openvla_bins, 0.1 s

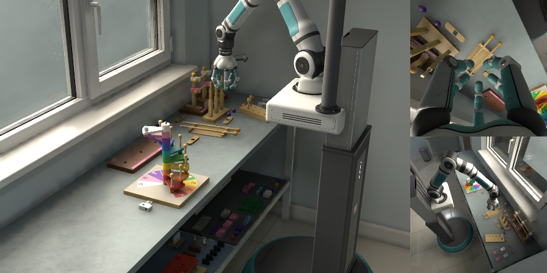R 92 -233 2724, 0 91 41, -55 34 -76, 39, tips 0 -28 147, 26 -9 146, 16 22 147, -16 23 146, -26 -9 147. Base. Camera 1865, 0 -91 -41

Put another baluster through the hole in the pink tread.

137 127 144 127 135 131 63 128 128 128 128 128 128 128 128 128 128 128 128 128 128 128 128 128 128
